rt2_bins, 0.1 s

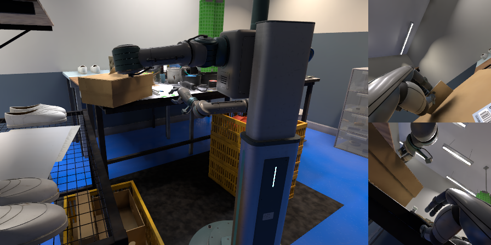R 459 255 805, 82 46 -34, 30 17 94, 28, tips 15 26 122, 24 69 123, 6 69 123, -9 31 79, -19 32 70. L 488 534 970, 51 61 -61, -41 -45 -79, 0, tips 16 -45 119, 23 -57 122, 6 -55 121, -8 -29 64, -17 -31 56. Camera -800 504 1083, 92 -23 -32, -24 -97 1

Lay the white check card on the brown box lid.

0 128 128 128 128 128 128 178 128 128 128 128 128 128 128 128 128 128 128 128 128 128 128 128 127 126 126 129 128 255 128 128 128 128 128 128 128 128 128 128 128 128 128 128 128
